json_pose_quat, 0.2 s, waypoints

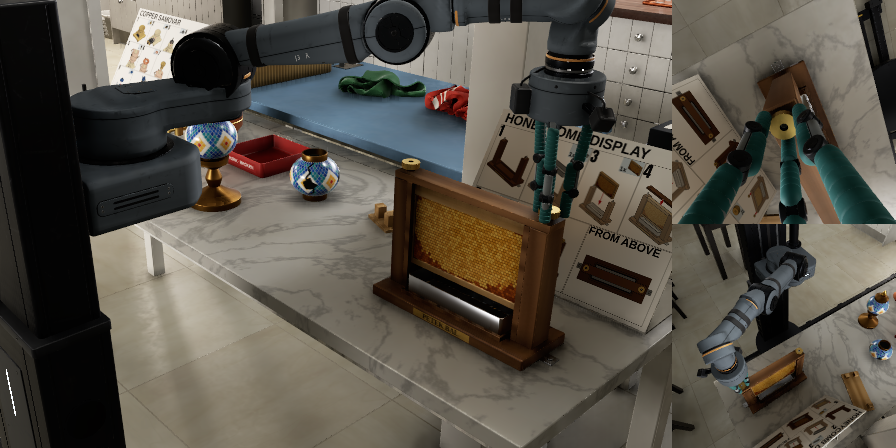R 494 -453 987, 0 0 -100, -95 -30 0, 28. Base. Camera -420 -992 1424, 61 67 -42, 74 -67 1
{"arm": {"position": [0.494, -0.453, 0.987], "rotation": [0.001, 0.807, -0.590, 0.000], "gripper": 0.028}, "base": [0.000, 0.000, 0.000]}

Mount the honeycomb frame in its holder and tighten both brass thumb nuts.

{"arm": {"position": [0.494, -0.454, 0.988], "gripper": 0.039}}
